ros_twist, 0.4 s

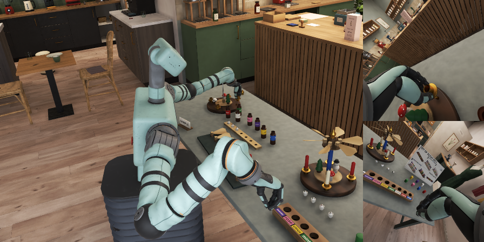R 320 -544 312, 0 0 -100, 100 -8 0, 0, tips 12 36 104, 18 44 105, 3 41 105. L 533 693 85, 0 0 -100, -66 -75 0, 12, tips 13 -25 105, 19 -52 106, 3 -48 105. Base. Camera 86 -1211 928, 4 89 -45, 99 -9 -10

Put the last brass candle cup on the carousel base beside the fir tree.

right_twist: {linear: {x: 0.000, y: 0.000, z: 0.000}, angular: {x: 0.00, y: 0.00, z: 0.00}}
right_gripper: {position: 0.000}
right_thumb: {thumb_x: 0.000, thumb_y: 0.000, thumb_z: 0.000}
right_index: {index_x: 0.000, index_y: 0.000, index_z: 0.000}
right_middle: {middle_x: 0.000, middle_y: 0.000, middle_z: 0.000}
left_twist: {linear: {x: -0.016, y: 0.015, z: -0.033}, angular: {x: -0.02, y: 0.00, z: 0.07}}
left_gripper: {position: 0.000}
left_thumb: {thumb_x: 0.000, thumb_y: 0.000, thumb_z: 0.000}
left_index: {index_x: 0.000, index_y: 0.000, index_z: 0.000}
left_middle: {middle_x: 0.000, middle_y: 0.000, middle_z: 0.000}
cmd_vel: {linear: {x: 0.000, y: 0.000}, angular: {z: 0.000}}
